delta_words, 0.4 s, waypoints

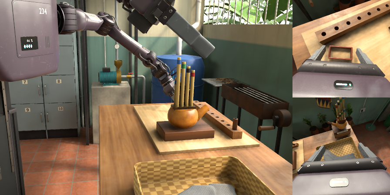R 85 30 445, 76 65 -6, -8 -1 -100, 110. L 193 383 1354, 60 77 -23, -36 0 -93, 101. Base. Camera 431, 0 26 97, 100 -1 0

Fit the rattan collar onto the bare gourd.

R right 1 tipaway 0 L down 17 tipaway 0 B500500500
